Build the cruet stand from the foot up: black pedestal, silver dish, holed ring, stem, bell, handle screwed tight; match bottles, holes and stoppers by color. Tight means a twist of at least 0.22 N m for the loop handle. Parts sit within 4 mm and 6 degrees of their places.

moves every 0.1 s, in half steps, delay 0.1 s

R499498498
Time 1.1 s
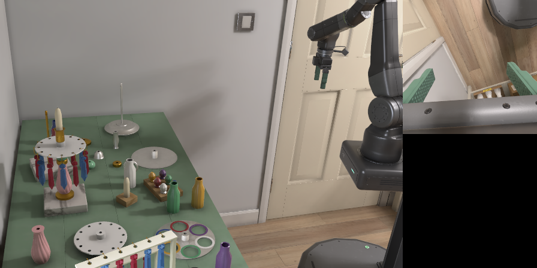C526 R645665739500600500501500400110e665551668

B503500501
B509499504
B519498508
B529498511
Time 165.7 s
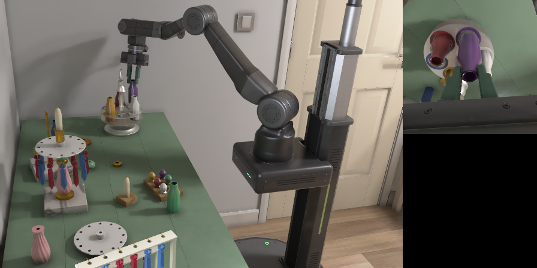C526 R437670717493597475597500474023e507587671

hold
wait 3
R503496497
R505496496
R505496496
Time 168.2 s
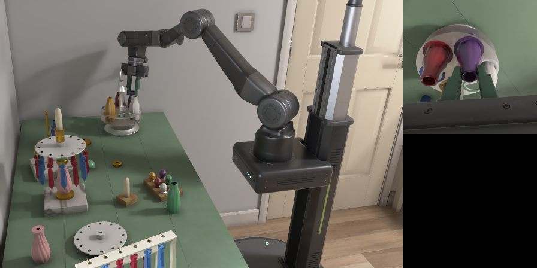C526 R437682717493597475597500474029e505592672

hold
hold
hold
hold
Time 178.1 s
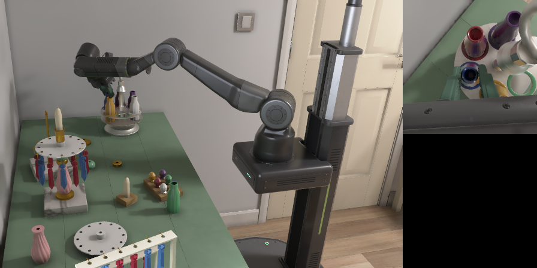C526 R413682711525587544587500451044e482615649

hold
hold
hold
hold
R501488498
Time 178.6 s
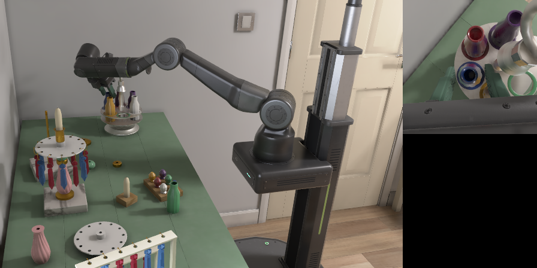C526 R413682711525587544587500451044e482615649

R501478496
R500458492
R500440487498498501500
R502428472
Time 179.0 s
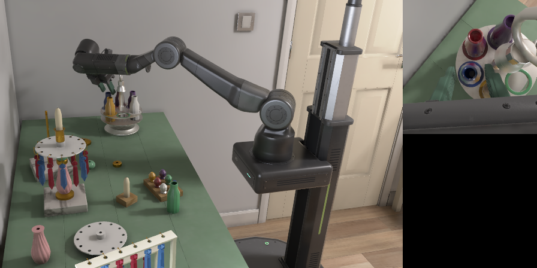C526 R413674710524587543587500451044e483612648

R507430452497498503500
R513444425497496503500
R520460406496494501500
R524478384494494502500
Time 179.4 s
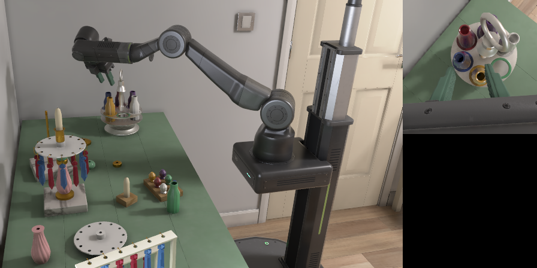C526 R415662695522588542589500454044e488597640

R525492372495496504500
R528498367495496504500
R528500367494494502500
R533498370494494502500
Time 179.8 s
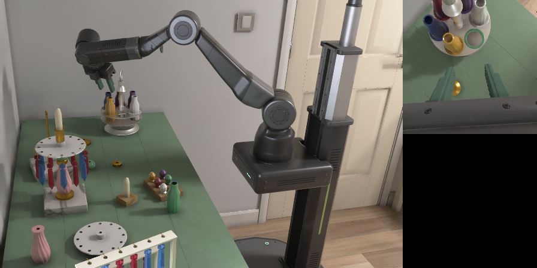C526 R420662667518590539591500458044e497583626

R539498372494496502500
R551498377494496502500
R559498381494496502500
R568498382494494502500
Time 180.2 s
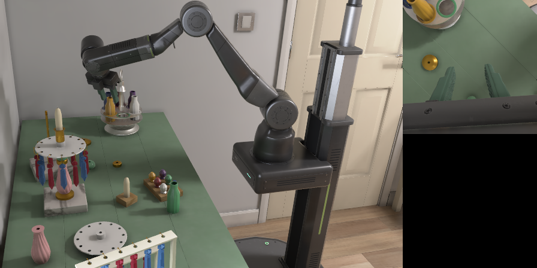C526 R430662640515592537592500461044e507573614

R570498384494494502500
R573498385494496502500
R573500387494496502500
R574506391494494502500
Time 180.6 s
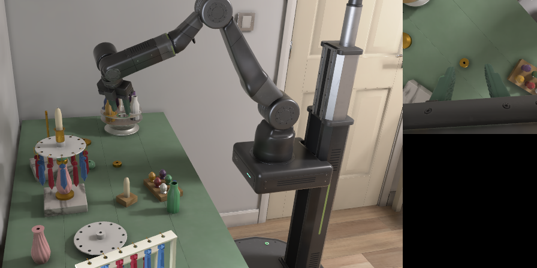C526 R446662615512593534594501465044e520564604

R577512392494494502500
R580520395494496500500
R582526397494496500500
R583530401494496502500
